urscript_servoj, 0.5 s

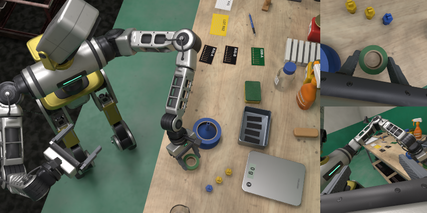R joints 60 26 -20 95 -50 88 -33, 385 -66 1201, -38 92 -10, 93 37 -9, 110. L joints -60 139 48 101 -103 55 76, 558 245 948, 50 11 -86, 21 -98 0, 61. Torso joints 375. Camera 929 -74 2328, -41 22 -89, 51 86 -2
servoj([1.0390, 0.4534, -0.3433, 1.6585, -0.8663, 1.5409, -0.5825]) # right
rq_move(0) # right
servoj([-1.0477, 2.4217, 0.8450, 1.7622, -1.8052, 0.9560, 1.3330]) # left
rq_move(114) # left
set_torso([0.375])

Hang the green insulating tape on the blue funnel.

servoj([1.0426, 0.4528, -0.3436, 1.6584, -0.8662, 1.5401, -0.5794]) # right
servoj([-0.8060, 2.2512, 0.8725, 1.8240, -1.6332, 1.1462, 1.1398]) # left
rq_move(148) # left
set_torso([0.374])
